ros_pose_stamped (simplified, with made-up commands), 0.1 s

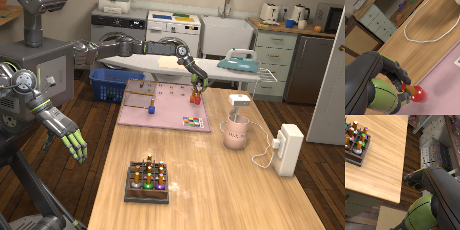R 387 -311 1058, 0 0 -100, 99 15 0, 96, tips 15 -12 123, 21 106 124, 4 106 125, -13 107 122, -28 104 102. L 471 698 949, 8 1 -100, -99 -14 -8, 5, tips 15 -37 124, 24 -60 125, 6 -55 124, -10 -41 57, -21 -41 52. Base. Camera 969 -1081 1626, -30 86 -41, 92 38 11
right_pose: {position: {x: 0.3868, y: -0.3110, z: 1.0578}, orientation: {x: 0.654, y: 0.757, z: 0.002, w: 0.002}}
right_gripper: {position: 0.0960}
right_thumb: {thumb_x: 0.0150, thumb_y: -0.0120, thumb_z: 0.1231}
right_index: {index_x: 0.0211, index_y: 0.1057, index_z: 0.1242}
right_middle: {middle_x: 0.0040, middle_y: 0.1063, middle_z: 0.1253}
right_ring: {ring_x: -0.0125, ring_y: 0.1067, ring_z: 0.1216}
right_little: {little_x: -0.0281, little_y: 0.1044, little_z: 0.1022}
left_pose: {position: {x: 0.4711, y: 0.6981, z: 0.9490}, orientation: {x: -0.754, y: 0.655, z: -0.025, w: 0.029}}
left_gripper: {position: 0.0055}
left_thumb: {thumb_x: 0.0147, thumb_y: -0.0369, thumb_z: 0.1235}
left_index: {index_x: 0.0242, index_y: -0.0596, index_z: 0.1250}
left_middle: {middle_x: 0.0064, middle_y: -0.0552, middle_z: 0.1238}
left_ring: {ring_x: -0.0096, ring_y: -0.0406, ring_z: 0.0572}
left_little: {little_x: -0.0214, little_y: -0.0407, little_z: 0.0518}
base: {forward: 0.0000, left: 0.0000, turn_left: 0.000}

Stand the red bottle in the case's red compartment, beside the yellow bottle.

right_pose: {position: {x: 0.3867, y: -0.3111, z: 1.0579}, orientation: {x: 0.654, y: 0.757, z: 0.002, w: 0.001}}
right_thumb: {thumb_x: 0.0149, thumb_y: -0.0120, thumb_z: 0.1231}
left_pose: {position: {x: 0.4726, y: 0.6869, z: 0.9742}, orientation: {x: -0.752, y: 0.658, z: -0.025, w: 0.028}}
left_gripper: {position: 0.0000}
left_thumb: {thumb_x: 0.0174, thumb_y: -0.0479, thumb_z: 0.1201}
left_index: {index_x: 0.0225, index_y: -0.0516, index_z: 0.1221}
left_middle: {middle_x: 0.0062, middle_y: -0.0524, middle_z: 0.1226}
left_ring: {ring_x: -0.0105, ring_y: -0.0413, ring_z: 0.0567}
left_little: {little_x: -0.0210, little_y: -0.0406, little_z: 0.0517}
base: {forward: -0.0002, left: 0.0001, turn_left: 0.000}
